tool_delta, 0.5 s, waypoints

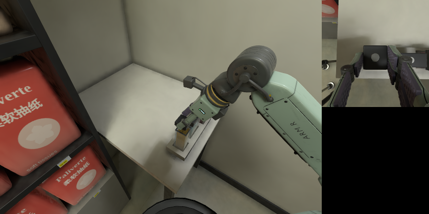R 80 360 307, -36 90 26, 58 0 81, 42. Base. Head 18 45. Camera 531, 0 70 71, 100 0 0

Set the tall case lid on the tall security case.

R487500514500500500494 B500500500 E500500
